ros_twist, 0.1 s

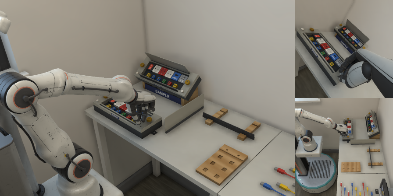R 463 84 98, 7 2 -100, 94 33 7, 2, tips 21 53 176, 34 79 178, 9 74 177, -15 61 79, -31 59 72. Base. Camera -303 -835 929, 57 64 -52, 71 -70 -8

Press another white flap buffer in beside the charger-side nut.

twist: {linear: {x: 0.000, y: 0.000, z: 0.000}, angular: {x: 0.00, y: 0.00, z: 0.00}}
gripper: {position: 0.000}
thumb: {thumb_x: 0.000, thumb_y: 0.000, thumb_z: 0.000}
index: {index_x: 0.000, index_y: 0.000, index_z: 0.000}
middle: {middle_x: 0.000, middle_y: 0.000, middle_z: 0.000}
ring: {ring_x: 0.000, ring_y: -0.010, ring_z: 0.010}
little: {little_x: 0.000, little_y: -0.010, little_z: 0.010}
cmd_vel: {linear: {x: 0.000, y: 0.000}, angular: {z: 0.00}}
